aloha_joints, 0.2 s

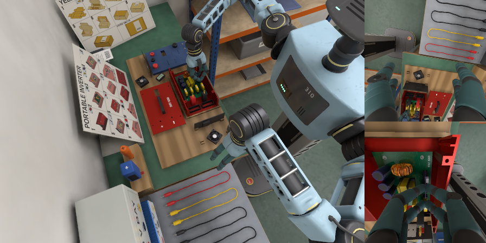R joints 69 99 -79 128 -81 76 26, 327 -341 69, -3 22 -97, -100 -3 3, 0, tips 19 -5 131, 19 6 131, -19 5 130, -19 -5 130. L joints 102 38 -79 115 -73 102 91, 378 93 233, 0 0 -100, 98 18 0, 112, tips 19 66 131, 19 -66 131, -19 -66 131, -19 66 131. Torso joints 680. Base. Camera 563 249 896, -9 -43 -90, -94 33 -6
[1.778, 0.658, -1.381, 2.009, -1.282, 1.783, 1.582, 1.00, 0.019, 0.066, 0.131, 0.019, -0.066, 0.131, -0.019, -0.066, 0.131, -0.019, 0.066, 0.131, 1.200, 1.727, -1.379, 2.235, -1.421, 1.322, 0.445, 0.00, 0.019, -0.005, 0.131, 0.019, 0.006, 0.131, -0.019, 0.005, 0.130, -0.019, -0.005, 0.130, 0.680, 0.000, 0.000, 0.000]

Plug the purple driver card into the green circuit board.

[1.778, 0.659, -1.381, 2.012, -1.282, 1.782, 1.582, 1.00, 0.019, 0.066, 0.131, 0.019, -0.066, 0.131, -0.019, -0.066, 0.131, -0.019, 0.066, 0.131, 1.200, 1.728, -1.377, 2.238, -1.424, 1.325, 0.449, 0.00, 0.019, -0.003, 0.129, 0.019, 0.002, 0.128, -0.019, 0.002, 0.128, -0.019, -0.002, 0.128, 0.681, 0.000, 0.000, 0.000]
